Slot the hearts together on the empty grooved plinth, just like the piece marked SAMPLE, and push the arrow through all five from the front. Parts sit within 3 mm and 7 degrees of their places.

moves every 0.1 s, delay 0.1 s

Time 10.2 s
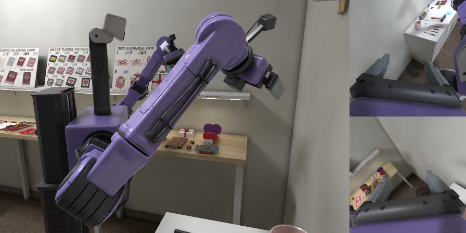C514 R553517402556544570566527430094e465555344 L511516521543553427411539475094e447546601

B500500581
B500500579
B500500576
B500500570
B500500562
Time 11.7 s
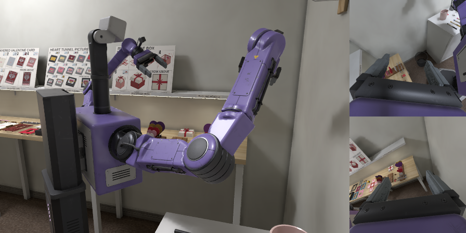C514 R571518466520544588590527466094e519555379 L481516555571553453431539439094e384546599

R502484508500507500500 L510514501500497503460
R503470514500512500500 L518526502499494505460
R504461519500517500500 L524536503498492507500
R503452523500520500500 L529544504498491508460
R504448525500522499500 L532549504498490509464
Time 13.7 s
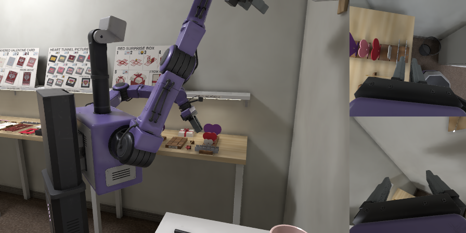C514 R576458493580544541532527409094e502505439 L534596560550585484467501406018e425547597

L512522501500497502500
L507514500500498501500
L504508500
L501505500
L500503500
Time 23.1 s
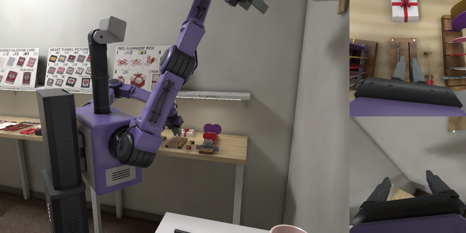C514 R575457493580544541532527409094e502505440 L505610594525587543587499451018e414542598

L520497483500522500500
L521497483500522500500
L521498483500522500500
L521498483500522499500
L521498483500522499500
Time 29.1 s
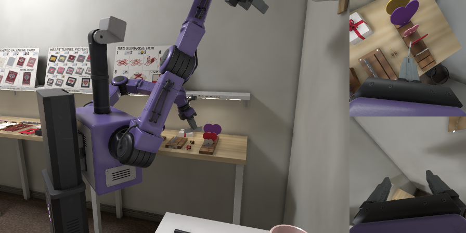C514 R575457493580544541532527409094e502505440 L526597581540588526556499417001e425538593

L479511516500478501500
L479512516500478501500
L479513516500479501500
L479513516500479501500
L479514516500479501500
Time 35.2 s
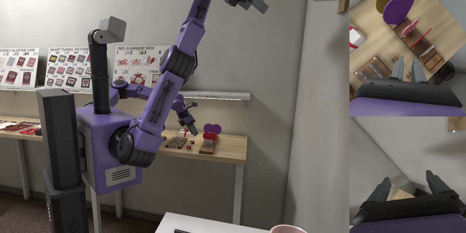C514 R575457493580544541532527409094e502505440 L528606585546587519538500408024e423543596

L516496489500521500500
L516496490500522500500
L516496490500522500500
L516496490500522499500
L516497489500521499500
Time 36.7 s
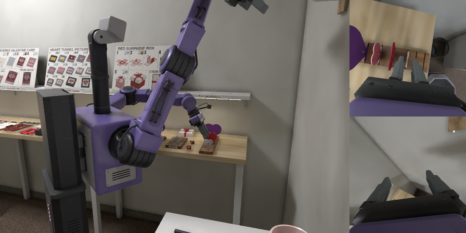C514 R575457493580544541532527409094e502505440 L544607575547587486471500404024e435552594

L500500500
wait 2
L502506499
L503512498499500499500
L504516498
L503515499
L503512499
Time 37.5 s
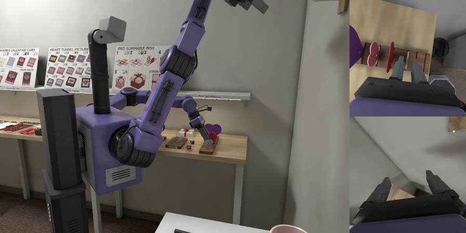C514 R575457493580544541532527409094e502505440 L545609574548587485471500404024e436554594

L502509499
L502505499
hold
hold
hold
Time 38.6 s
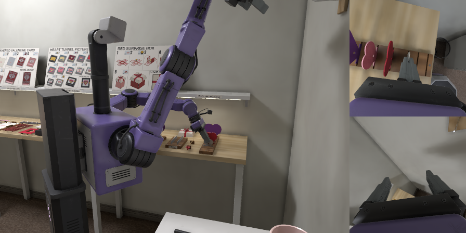C514 R576457493580544541532527409094e502505440 L546614574548586485471500404002e437556594

L500492500
L498485500
L490478502
L478478505
L462483509
L449488512
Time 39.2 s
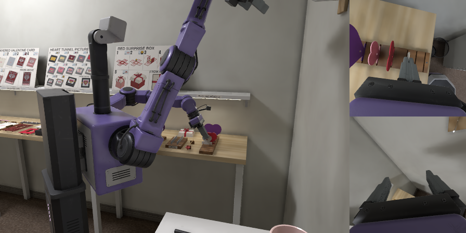C514 R576458493580544541532527409094e502505440 L542608575548586485471500404002e433553595

L440492514
L437493514
L438493514
L442494513
L449496511
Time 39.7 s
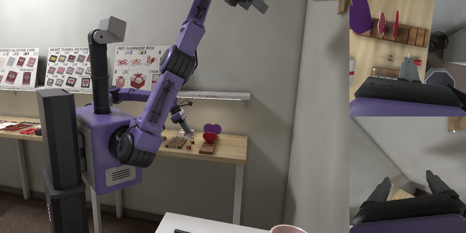C514 R575457493580544541532527409094e502505440 L517603581549586486471500404002e407552602

L459499509
L473505506
L485510503
L494511501
L498508501
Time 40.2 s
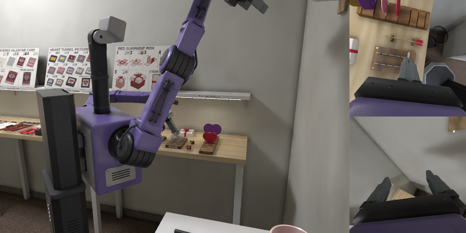C514 R575457493580544541532527409094e502505440 L500603585549586485471500404002e390556603

L500505501
L500503500
L500502500
hold
hold
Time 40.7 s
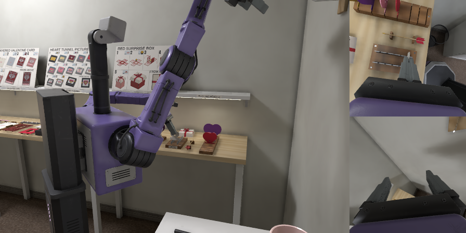C514 R575457493580544541532527409094e502505440 L499606585548586485471500404002e390557603

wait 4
L500501500
L500502500
L500504500
L500505500
L500506500
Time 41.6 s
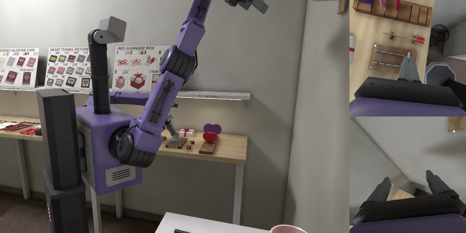C514 R575457493580544541532527409094e502505440 L499607585548586485471500404002e390557603

L499506500
L499506500
L500506500
L500506500
L500506500
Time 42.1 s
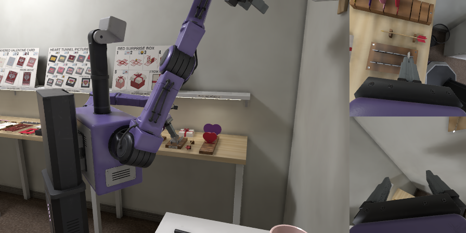C514 R575457493580544541532527409094e502505440 L499610585548586485471500404002e389558603

L500505500
hold
hold
hold
L500502500500500500510
L500502500500500500508
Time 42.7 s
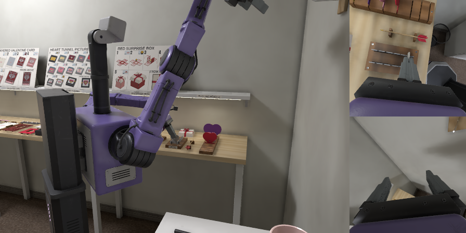C514 R575457493580544541532527409094e502505440 L499611585548586485471500404002e390558603

hold
hold
L500499499
hold
hold
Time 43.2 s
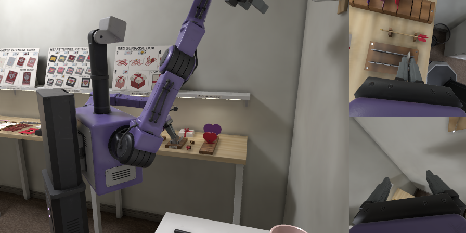C514 R575457493580544541532527409094e502505440 L499612585548586485471500404009e390558603

hold
L500492500
L500484500
L503475501
L508473503500500500515
L522480510500500499500
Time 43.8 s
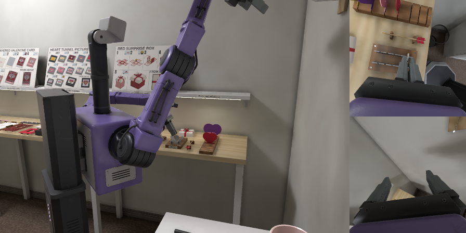C514 R575457493580544541532527409094e502505440 L500605585548586485471500404012e390557603

L537490516500500497500
L549501521499500496500
L554506523499500496500
L555511523499500496500
L553514522499500496500
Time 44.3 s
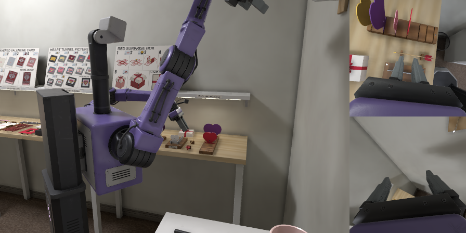C514 R576457493580544541532527409094e502505440 L519603593552584484471500404024e404553603

L547516519499500496500
L540515515500500496500
L531512509
L524508504500499497500
L516503501500499498500
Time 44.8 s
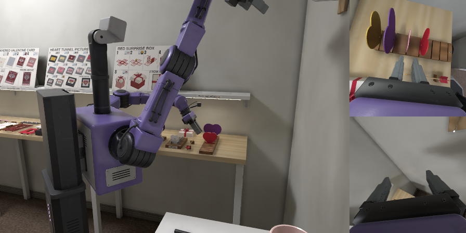C514 R576458493580544541532527409094e502505440 L538609600555582483470500404024e423557600

L510502499
L505500499
L503500499
L502500500
hold
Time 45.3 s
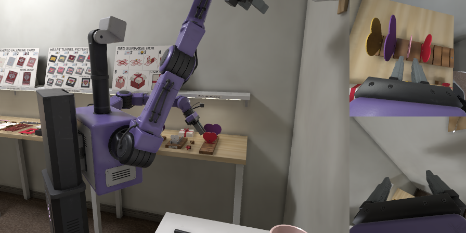C514 R575457493580544541532527409094e502505440 L542610600556581483471500404024e427558599

hold
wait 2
L508501497
L516502495
L522502493
L521502494
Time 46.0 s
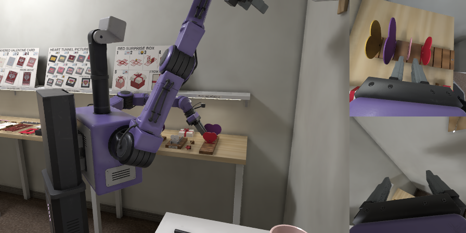C514 R575457493580544541532527409094e502505440 L544610599556581483471500404024e430559598

L517501495
L513500496
hold
L503500499
hold
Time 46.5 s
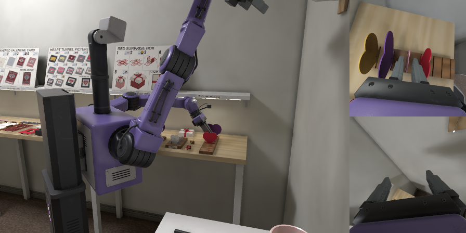C514 R575457493580544541532527409094e502505440 L552611596556581483471500404024e438560594

hold
hold
L500500500500500500476
hold
hold
hold
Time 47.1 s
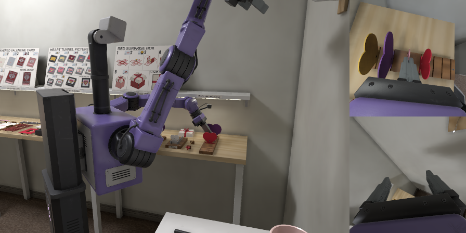C514 R575457493580544541532527409094e502505440 L552611596556581483471500404001e438560594

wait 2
L501494500499500495500
L501488500497500490500
L494486501496500488500
L484488503497500490500
L471491502499500495500
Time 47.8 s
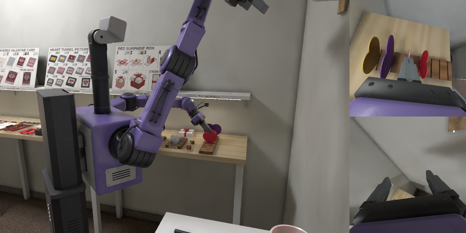C514 R576458493580544541532527409094e502505440 L551607597565574481471500404001e433561597

L460492499500500500500
L449491495501500504500
L442490492501501505500
L439489490501501506500
L439489489501501506500
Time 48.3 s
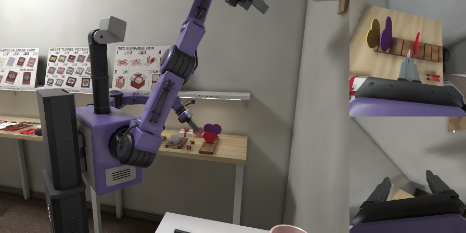C514 R576458493580544541532527409094e502505440 L530603595564574481471501404001e413558603

L441489489501500507500
L445490490501500506500
L452493492501500506500
L461497494501501505500
L475504496
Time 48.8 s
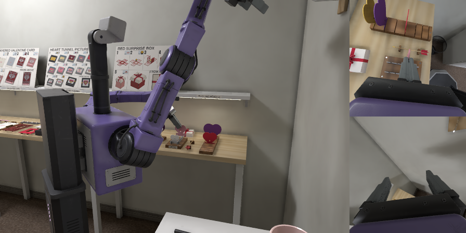C514 R575457493580544541532527409094e502505440 L507598592559579483472501404001e391558603

L487509497
L496510499
L499508500500500501500
L500505500
L499504500
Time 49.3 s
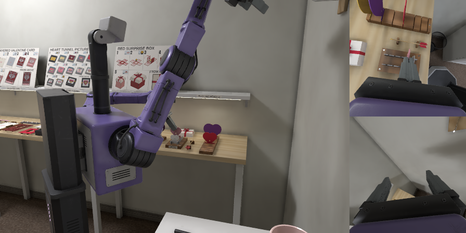C514 R576458493580544541532527409094e502505440 L500601591556581483471500404001e385559602

hold
hold
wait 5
L500501500
L500503500
L500504500
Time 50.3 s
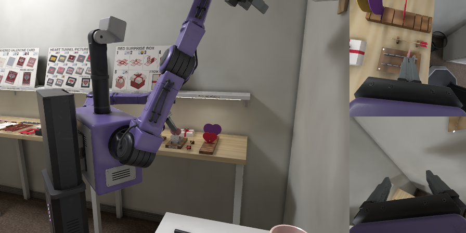C514 R575457493580544541532527409094e502505440 L500602591556581483471500404001e385560602

L500505500
L500505500
L500506500
L500506499
L500506499
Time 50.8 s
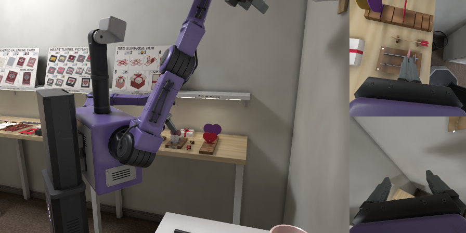C514 R575457493580544541532527409094e502505440 L500605591556581483471500404001e385560603

L500506500
L500506500
L500505500
hold
hold
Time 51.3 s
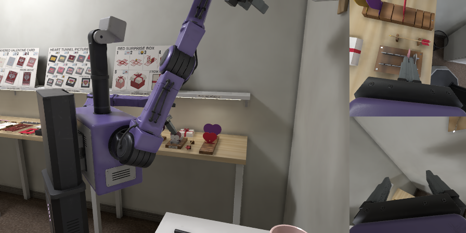C514 R575457493580544541532527409094e502505440 L500608590556581483471500404001e385561603

hold
L500500500500500500510
L500500500500500500508
hold
hold
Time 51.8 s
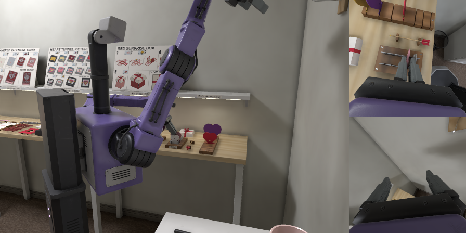C514 R575457493580544541532527409094e502505440 L500608590556581483471500404011e385561603

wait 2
L500492500
L501483500
L504474500
L510472499500500501515
L526479498501500503500
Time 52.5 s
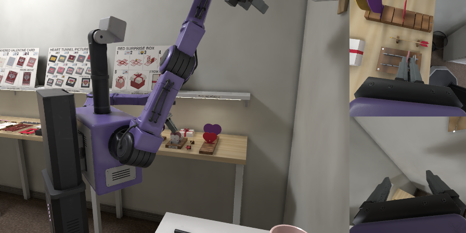C514 R575457493580544541532527409094e502505440 L501603591556581483471500404009e386559603

L542489496502500506500
L555497495502500507500e566482499
L561499495502500507500
L562499495502500506500
L560498495503500506500
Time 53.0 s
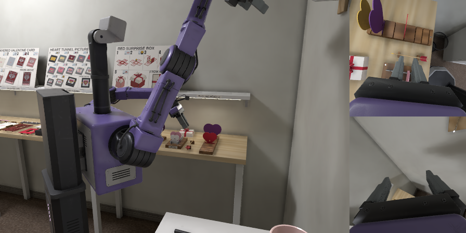C514 R576458493580544541532527409094e502505439 L519597589549586485471499404024e408551602

L554499495502499506500
L546501495502499505500
L534506497
L523509498501500501500
L512510500501500500500
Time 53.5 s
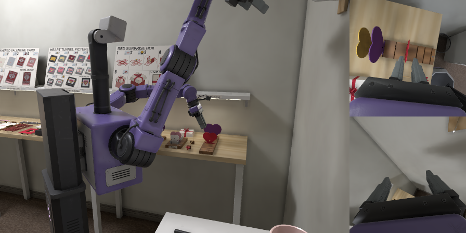C514 R576458493580544541532527409094e502505439 L543597586541590487471499404024e436549592

L506508500
L502505500
L501503500
L500502500
L500502500
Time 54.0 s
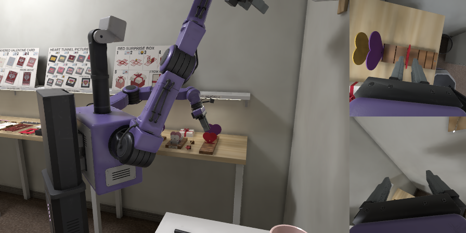C514 R575457493580544541532527409094e502505439 L546601586540591488471500404024e440550591

hold
hold
hold
L501505500
L502511499
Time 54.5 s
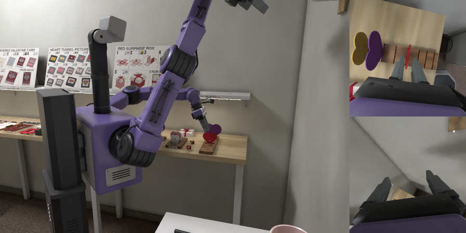C514 R575457493580544541532527409094e502505439 L546601586541591488471500404024e440551591

L503515499
L504514499
L503511499
L502509499
hold
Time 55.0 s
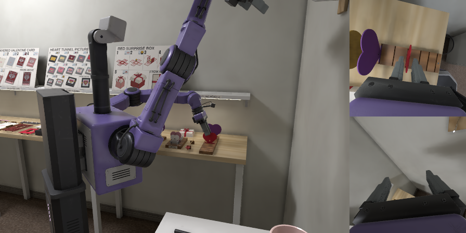C514 R576457493580544541532527409094e502505439 L547607586540591488471500404024e441553590

hold
hold
L500500500500499500476
hold
hold
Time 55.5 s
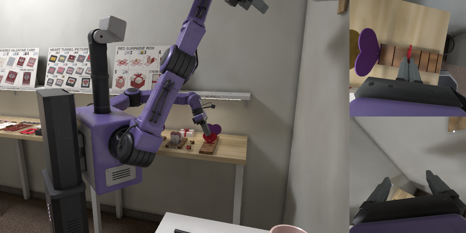C514 R575457493580544541532527409094e502505439 L548608586541591488472500404001e441554590

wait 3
L500493500
L498485501
L490479502
L478478505
L462482509
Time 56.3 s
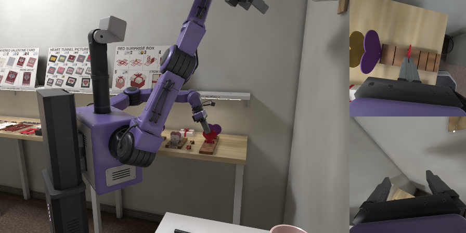C514 R576458493580544541532527409094e502505439 L547604586541591488472500404001e440552591

L448487512500501500500
L440491513
L437492513
L438492513
L440493512
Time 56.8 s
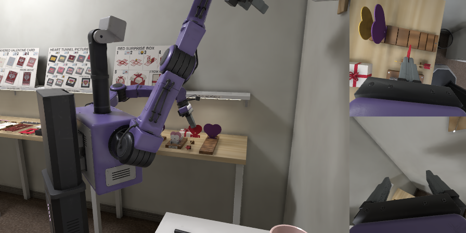C514 R575457493580544541532527409094e502505439 L524597591541590488471501404001e417548600

L448495510
L458499508
L473505506
L485510503
L495510501
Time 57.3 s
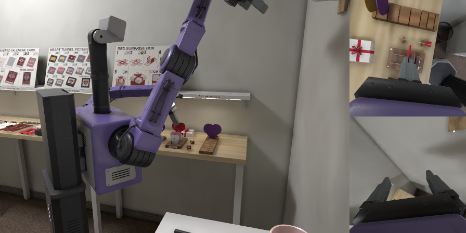C514 R575457493580544541532527409094e502505439 L502596596541590488471500404001e396551602

L498508500
L500505500
L500504500
hold
hold
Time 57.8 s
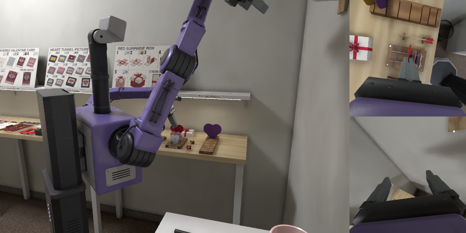C514 R575457493580544541532527409094e502505439 L501599596541591488471500404001e395553603

hold
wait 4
L500501500
L499503499
L499504499
L500505500
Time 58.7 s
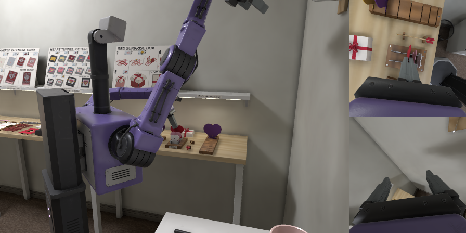C514 R575457493580544541532527409094e502505439 L501600596541591488471500404001e395553603

L500506500
L500506500
L500506500
L500506500
L500506500
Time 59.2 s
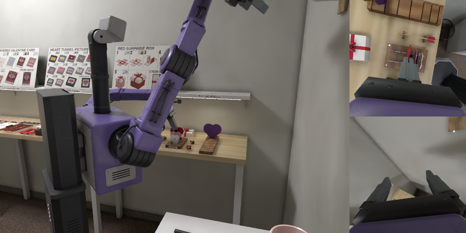C514 R575457493580544541532527409094e502505439 L501603596541591488471500404001e395554603

L500506500
L500505500
hold
hold
L500500500500500500510
L500500500500500500508
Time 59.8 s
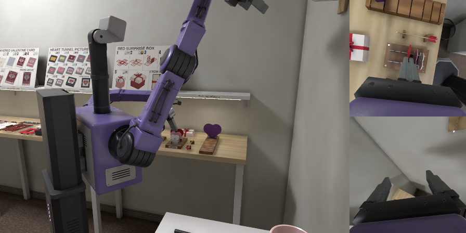C514 R575457493580544541532527409094e502505439 L501605596541591488471500404001e395554603

hold
hold
hold
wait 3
L500493500
L500485500
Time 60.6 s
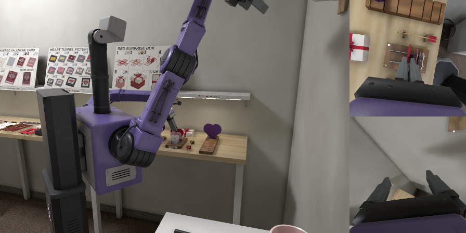C514 R575457493580544541532527409094e502505439 L501605596541591488471500404009e395554603

L503476500500500499500
L508473500499500497515
L520479502497500491500
L531490503495500485500
L538499506494500481500
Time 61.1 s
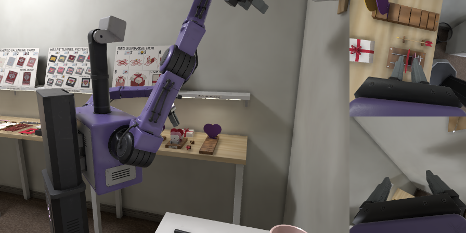C514 R575457493580544541532527409094e502505439 L504596596545588487471500404024e396552603

L541503507494500479500
L544507510494500479500
L545511513495500480500
L543520520496500483500
L539528527497500487500
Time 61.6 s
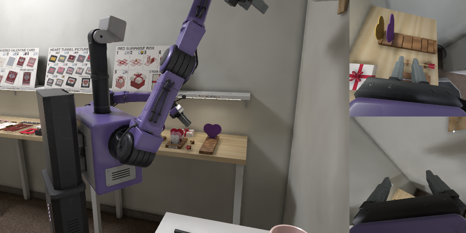C514 R575457493580544541532527409094e502505439 L523597600568570479470500404024e402559604

L532530536498499492500
L526526542499499495500
L519517543499499497500
L514509539
L513503529
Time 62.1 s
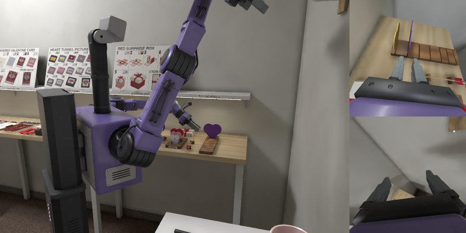C514 R576457493580544541532527409094e502505439 L537608615576560476470500404024e415568603

L513501517
L512500507
L509501502
L505501500
L503500500
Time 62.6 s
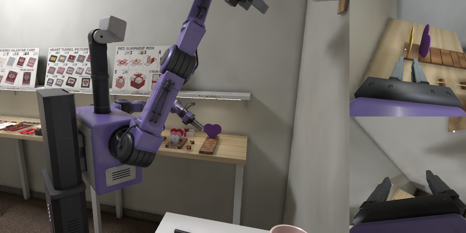C514 R576458493580544541532527409094e502505439 L543609623577559476471500404024e424570601

L502500500
hold
hold
hold
hold
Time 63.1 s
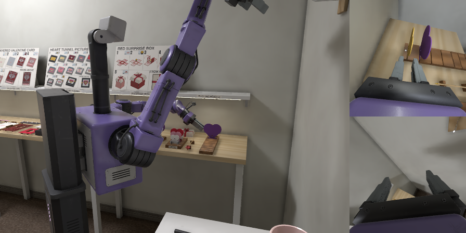C514 R575457493580544541532527409094e502505439 L544609623577559477471500404024e425571601

L508500497500500499500
L518500494
L529501491
L533501490
L532502490
L527501492
